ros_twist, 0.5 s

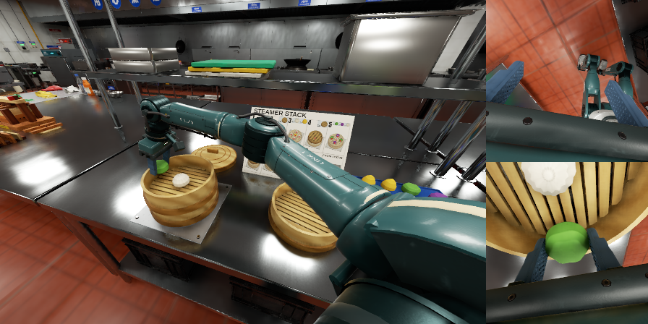R 650 -53 951, 21 18 -96, -66 75 0, 52. L 372 403 1208, 0 0 -100, 0 -100 0, 110. Base. Head -32 34. Camera 104 -47 1283, 70 -44 -56, -53 -85 0

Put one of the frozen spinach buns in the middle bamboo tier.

right_twist: {linear: {x: 0.001, y: 0.000, z: -0.073}, angular: {x: 0.00, y: 0.00, z: 0.00}}
right_gripper: {position: 0.043}
left_twist: {linear: {x: 0.000, y: 0.000, z: 0.000}, angular: {x: 0.00, y: 0.00, z: 0.00}}
left_gripper: {position: 0.110}
cmd_vel: {linear: {x: 0.000, y: 0.000}, angular: {z: 0.000}}
head: {pan: 0.00, tilt: 0.00}
